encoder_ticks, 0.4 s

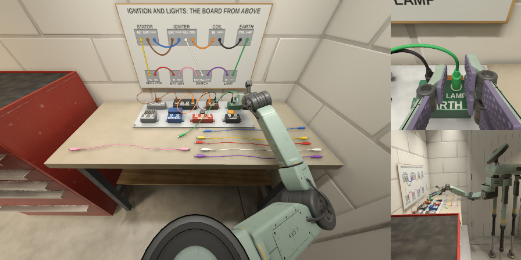R joints 72 71 -64 100 -128 57 22, 898 -243 73, 90 -1 -44, -1 -100 0, 20. Torso joints 488. Base. Head 0 43. Camera 239 0 442, 73 0 -68, 0 -100 0
2871,2856,1316,3191,593,2696,2295,20,488,0,0,2048,2049,2537

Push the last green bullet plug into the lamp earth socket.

2885,2926,1373,3261,685,2858,2406,51,488,0,0,2048,2049,2537
